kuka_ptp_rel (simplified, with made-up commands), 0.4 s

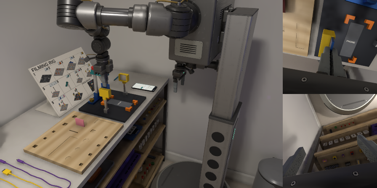R joints -27 6 -12 131 -1 -104 14, 226 -222 26, 0 0 -100, 0 100 0, 110. L joints 97 31 -117 114 -66 -4 -3, 460 228 186, 0 0 -100, 11 -99 0, 3. Torso joints 876. Base. Camera -258 1043 703, 46 -75 -48, -86 -51 -2

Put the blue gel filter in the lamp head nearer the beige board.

L: PTP_REL {A1 -1.11, A2 -0.19, A3 -0.27, A4 -0.78, A5 0.52, A6 -0.87, A7 -0.58}
L: GRIP(0.0)
